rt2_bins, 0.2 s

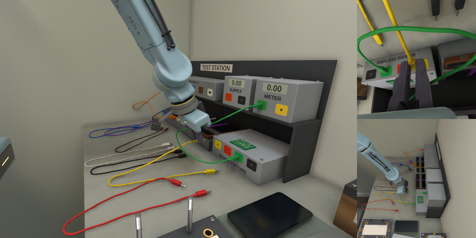R 651 -23 81, 41 -3 -91, 8 100 0, 9. Base. Camera 380 -433 275, 44 85 -28, 89 -45 2

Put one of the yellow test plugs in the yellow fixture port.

0 147 132 119 128 128 140 255 128 128 128
